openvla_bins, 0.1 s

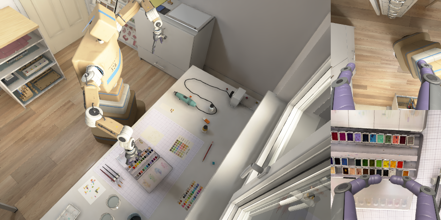R -198 331 1408, 8 62 78, -67 61 -42, 15, tips 0 -16 130, 0 15 131. L -67 -530 1798, -2 55 84, -46 74 -49, 126, tips 0 75 146, 0 -74 147. Base. Camera 1406, 2 -55 -84

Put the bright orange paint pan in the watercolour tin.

128 127 128 128 128 128 33 128 128 128 128 128 128 128 128 128 128 128 128 255 128 128 128 128 128 128 128 128 128
